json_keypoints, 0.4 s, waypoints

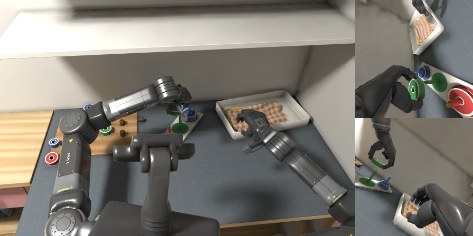R 627 -198 106, 54 30 -79, 69 38 61, 30, tips 15 24 124, 21 69 125, 4 69 125, -13 70 122, -28 72 109. L 663 60 122, 31 36 -88, -74 67 2, 51, tips 15 -13 124, 24 -79 125, 6 -78 125, -10 -42 56, -22 -42 51. Base. Camera -198 -105 855, 73 14 -67, 19 -98 1
{"right": {"points": [562.2, -233.6, 201.1, 609.1, -207.4, 90.8, 644.0, -188.4, 121.7], "thumb": [15.0, 24.1, 124.2], "index": [21.2, 69.5, 125.4], "middle": [3.9, 69.5, 124.9], "ring": [-12.5, 70.2, 122.0], "little": [-27.9, 71.6, 109.4]}, "left": {"points": [626.2, 15.9, 227.1, 636.6, 83.3, 122.2, 689.1, 36.0, 120.8], "thumb": [14.7, -13.0, 124.4], "index": [23.5, -78.9, 125.2], "middle": [6.3, -78.4, 125.2], "ring": [-10.5, -42.5, 55.6], "little": [-22.2, -41.6, 50.6]}, "base": [0.0, 0.0, 0.000]}

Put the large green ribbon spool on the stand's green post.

{"right": {"points": [561.7, -232.5, 201.3, 609.0, -207.0, 91.1, 643.9, -188.1, 121.9], "thumb": [15.0, 24.2, 124.2], "index": [21.3, 70.1, 125.4], "middle": [3.9, 69.5, 124.7], "ring": [-12.6, 70.4, 122.0], "little": [-28.2, 70.7, 109.7]}, "left": {"points": [629.2, -4.5, 222.9, 645.0, 58.1, 117.9, 686.8, 20.9, 117.0], "thumb": [15.3, -31.7, 121.5], "index": [22.6, -69.6, 124.2], "middle": [6.3, -69.0, 123.2], "ring": [-10.2, -42.4, 55.8], "little": [-21.7, -41.6, 50.9]}, "base": [0.2, -0.4, 0.000]}
